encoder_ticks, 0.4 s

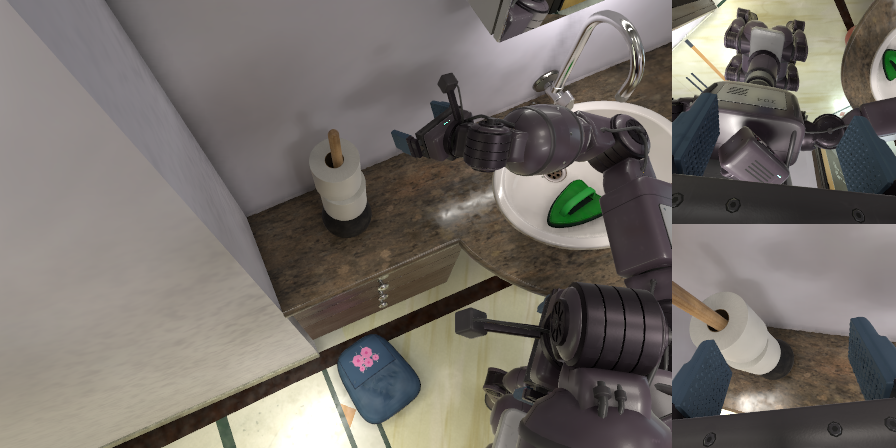R joints 55 79 -13 112 45 -89 -119, 655 -445 430, 78 -34 -53, -45 -89 -9, 94. L joints 160 42 -88 78 -30 106 -104, 385 -54 676, 0 0 -100, 0 -100 0, 94. Torso joints 218. Camera 530 89 1296, 21 -31 -93, -92 -38 -8
2670,2945,1905,3319,2563,1037,694,94,3873,2529,1042,2940,1704,3251,868,94,218

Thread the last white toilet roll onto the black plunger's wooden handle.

done
